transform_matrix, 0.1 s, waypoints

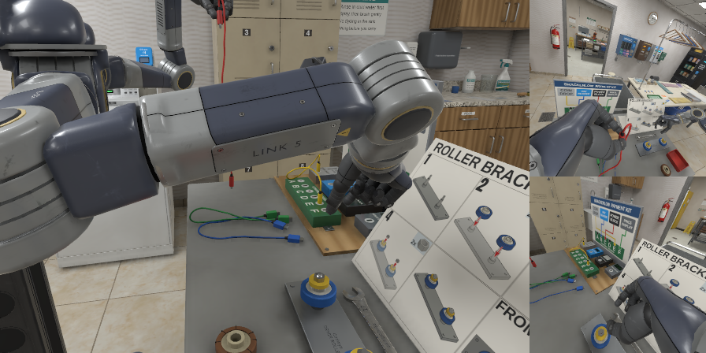R 435 -400 215, -16 44 -88, 94 34 0, 15, tips 15 26 124, 15 68 125, 7 44 74, -10 40 66, -21 39 60. L 390 45 501, -16 -77 -62, -98 21 0, 1, tips 14 -36 125, 16 -58 127, 6 -45 65, -10 -42 58, -22 -41 52. Base. Camera 148 -778 426, 37 86 -35, 92 -39 0
right matrix: -0.305 0.939 -0.159 0.435 0.828 0.344 0.443 -0.400 0.471 0.004 -0.882 0.215; gripper: 0.015; thumb: 0.015 0.026 0.124; index: 0.015 0.068 0.125; middle: 0.007 0.044 0.074; ring: -0.010 0.040 0.066; little: -0.021 0.039 0.060
left matrix: -0.128 -0.979 -0.161 0.390 -0.603 0.206 -0.771 0.045 0.788 -0.002 -0.616 0.501; gripper: 0.001; thumb: 0.014 -0.036 0.125; index: 0.016 -0.058 0.127; middle: 0.006 -0.045 0.065; ring: -0.010 -0.042 0.058; little: -0.022 -0.041 0.052
base: 0.000 0.000 0.000

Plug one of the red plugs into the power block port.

right matrix: -0.300 0.940 -0.159 0.436 0.831 0.340 0.440 -0.399 0.468 0.000 -0.884 0.214; thumb: 0.015 0.025 0.124; index: 0.015 0.067 0.125; middle: 0.007 0.043 0.073; ring: -0.010 0.040 0.065
left matrix: -0.130 -0.979 -0.160 0.390 -0.601 0.206 -0.772 0.045 0.789 -0.004 -0.615 0.501; gripper: 0.000; thumb: 0.015 -0.046 0.122; index: 0.017 -0.046 0.123; middle: 0.006 -0.045 0.064; little: -0.021 -0.042 0.052
base: 0.000 -0.001 0.000
